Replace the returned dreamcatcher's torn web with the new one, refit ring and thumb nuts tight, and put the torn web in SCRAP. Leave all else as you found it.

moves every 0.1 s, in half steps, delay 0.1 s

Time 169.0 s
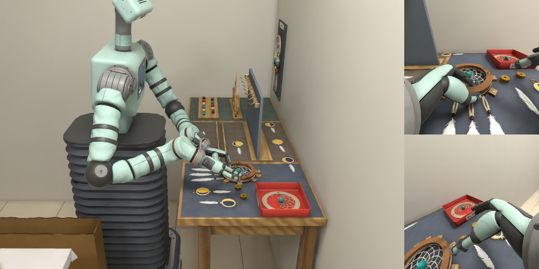C525 R524675551570557543553500415080t513489603i520589604m505589605e417657516 L521692578523568430404505473005t513474604i514448605m505463554e467665674

Rt500511501i500488501m500487500 Lt500501500i500499500
Rt500512500i500488500m501487500 Lt500501500
Rt500512500i500489500m501488500 L498498500t500502500i500498500
Rt500512500i500489500m500488500 Lt500502500i500497500
Rt500513500i500488500m500488500 Lt500506500i500493500m500500501
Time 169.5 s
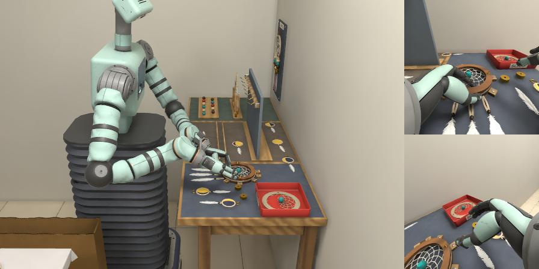C525 R524675551570557543553500415055t513505604i520573606m506572605e417657516 L521692578523568430404505473008t513476605i514447605m505463554e467665674

Rt500504500i500499500m500499500 Lt500507500i499489500m500501504
Rt500508499i500498499m500498499 Li499489500m500500505
Rt500502500i500497500m500497500 Lt500503500i499491500m500500505
Rt500503500 Lm500500505
Rt500503500i500497500m500498500
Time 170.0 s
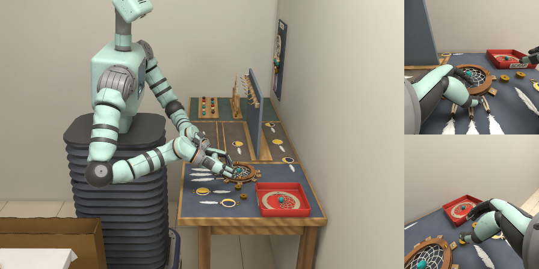C525 R524675551570557543553500415037t513515604i520565605m505564605e417657516 L521692578523568430404505473021t513483605i513435605m505463559e467665674

Rt500501500m500499500 Li499500500
Rt500503500i500498500m500498500 Lm500500501
R500496500498498502500t501508499i500495499m500496499 L498496502i499502500
R506496497490488512500t500499500i500499500m500500501 L497490505i500503500
R511496494482476524500t500498500i500501500m500501500 L497482507i500503500
R513498494473466533500 L496464513i501503500
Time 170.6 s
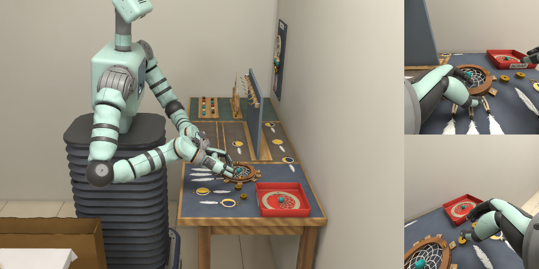C525 R525675550565561544556500417027t513521604i520560605m505560605e419654513 L521692579523568430404505473021t513483605i512435605m505464562e467665674

R515498493466460537500m500501500 L492446522e503502518
R517496491462458535500 L488432537e503504528
R516494489459458534500 L484428549e496508533
R518496489459460530500 L478452569498500502500e487512553
R519498491456460526500 L475482586e479514575
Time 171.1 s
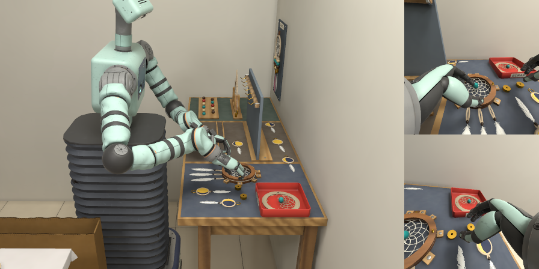C525 R528677547525590536583499444033t513517604i520562605m505562605e438632500 L518677586523568430404505473020t513483605i513438605m505464562e466666681

R519500491453458522500 L474498594498502502500e473512588
R520502488454454516500 L472504594498502502500e470506593
R518504489469434508500 L472508594498502502500e468498595
R514508487484412503500 L474508592498502502500e468490595
R510510488494404501500 L474506584498502502500e469484589
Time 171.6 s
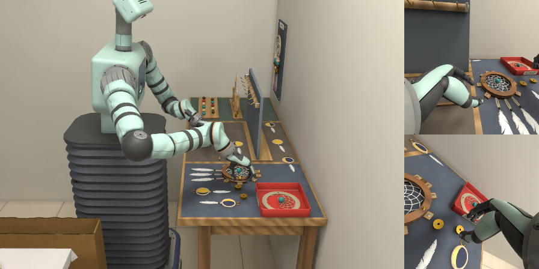C525 R533679543500600502599500488033t513517604i520562605m505562605e451623500 L511676611520568429403503475020t513483605i513438605m505464562e458669705

R508510488500404500500 L477506577498502502500e470480581
R509510492502404500500 L483504562498500502500e477480565
R507512495502404500500 L488502545498500502500e484482546
R502512500502400500500 L493502528
R499512504502394498500 L496500513
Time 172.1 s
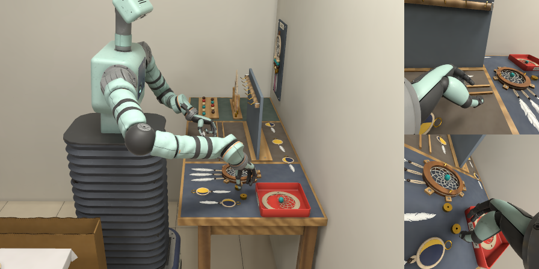C525 R536683539499600499570502572033t513517604i520562605m505562605e455620500 L506678629518567428403500476020t513483605i513438605m505464562e451664724

R499510504502392500500
R497508505500392500500
R497506505498398500500
R497504505498412500500
R498500502498438500500
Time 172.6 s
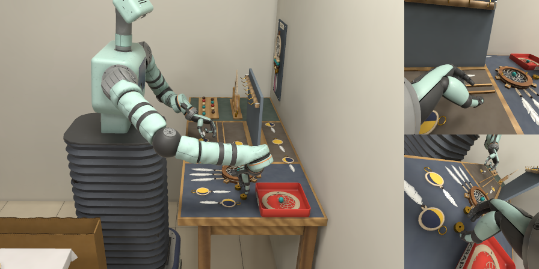C525 R536686539500600501485499599033t513517604i520562605m505562605e474628515 L506678631518567428403500476020t513483605i513438605m505464562e450663726

R496498501498472500500 L496496501
R496498501
hold
R498498502498500500500
hold
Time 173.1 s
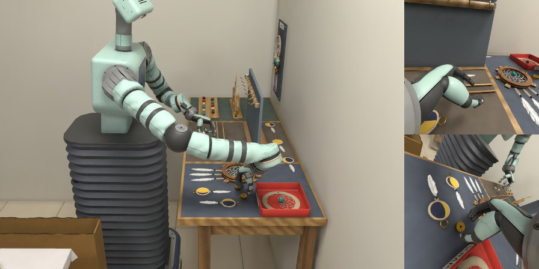C525 R536687539500600501450500587033t513517604i520562605m505562605e480627521 L506678631518567428403500476020t513483605i513438605m505464562e450663726

R498496502
hold
R496496501
hold
R496502501
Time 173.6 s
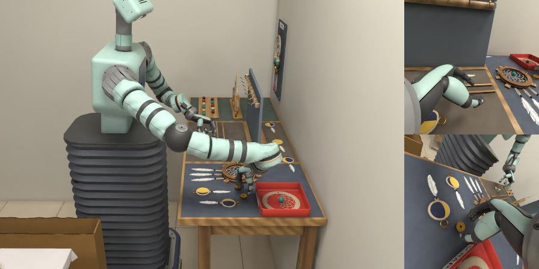C525 R536687540500600500450500587033t513517604i520562605m505562605e480627521 L506678631518567428403500476020t513483605i513438605m505464562e450663726

R496512503
R496522503
R496526501
R496520501
R496514503
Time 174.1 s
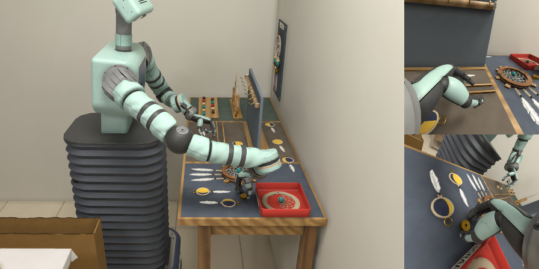C525 R536693540500600500450500587033t513517604i520562605m505562605e481630522 L506678631518567428403500476020t513483605i513438605m505464562e450663726

R496506501
R498500500
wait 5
R496496503
hold
hold
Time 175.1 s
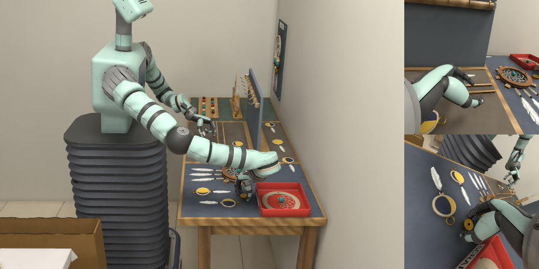C525 R536694540500600500450500587033t513517604i520562605m505562605e481631523 L506678631518567428403500476020t513483605i513438605m505464562e450663726

Rt500502500i500498500m500497500
Rt500504500i500496500m500495500
Rt500504500i500496500m500495500
Rt500504500i500496500m500495500
Rt500503500i500496500m500495500
Rt500503500i500496500m500495500
